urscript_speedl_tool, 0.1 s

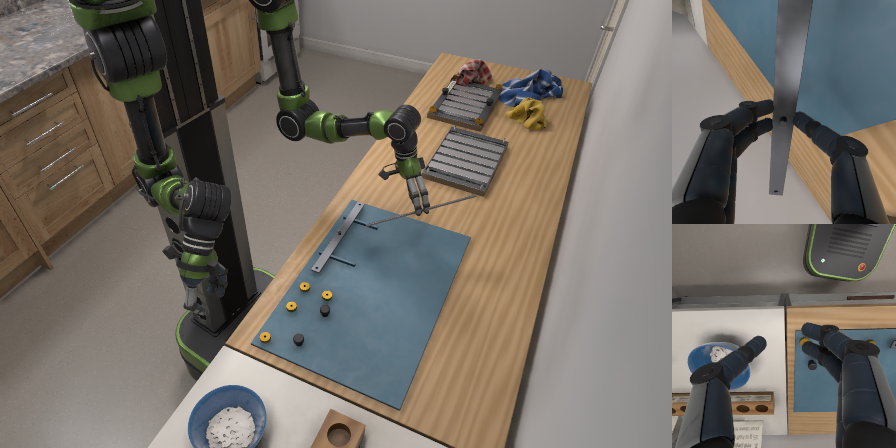R -276 869 671, 0 100 0, 38 0 93, 39, tips 0 -28 145, 12 27 147, -12 27 147. L 225 909 1006, 26 72 -64, -4 67 74, 19, tips 0 18 145, 12 -18 147, -12 -18 147. Base. Camera 1904, 0 69 72, 100 0 0

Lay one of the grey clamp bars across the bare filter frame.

speedl(in_tool([0.000, 0.000, 0.000, 0.00, 0.00, 0.00]), a=5) # right
rq_move(177) # right
set_thumb([0.000, 0.000, 0.000]) # right
set_index([0.000, 0.000, 0.000]) # right
set_middle([0.000, 0.000, 0.000]) # right
speedl(in_tool([-0.170, 0.042, -0.004, -0.03, -0.65, -0.99]), a=5) # left
rq_move(247) # left
set_thumb([0.000, 0.000, 0.000]) # left
set_index([0.000, 0.000, 0.000]) # left
set_middle([0.000, 0.000, 0.000]) # left
set_base([0.000, 0.000, 0.00])
